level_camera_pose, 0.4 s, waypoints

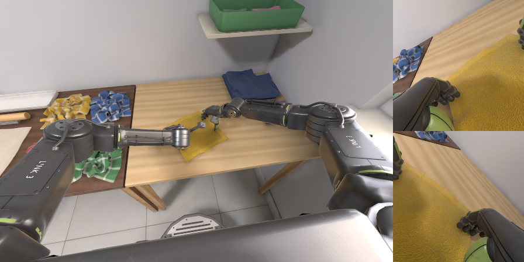R 68 632 507, -8 100 -1, -62 -4 78, 81, tips 15 -1 124, 21 94 125, 4 95 125, -12 95 121, -27 95 107. L -91 632 400, 4 100 6, 53 3 -85, 81, tips 15 1 124, 21 -94 125, 4 -94 125, -12 -95 121, -27 -94 107. Base. Head -8 54. Camera 1430, 0 81 59, 100 0 0
R517658377492600499438496578081t500500500i500500500m500500500r500500500l500500500 L477658350504600506553503415081t500500500i500500500m500500500r500500500l500500500 B500500500 E500500

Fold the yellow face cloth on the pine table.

R517659377492600499438496578070t500506500i500493500m500495500r500494500l500488503 L477659350504600506553503415072t501495500i500505500m500505500r500505500l500505502
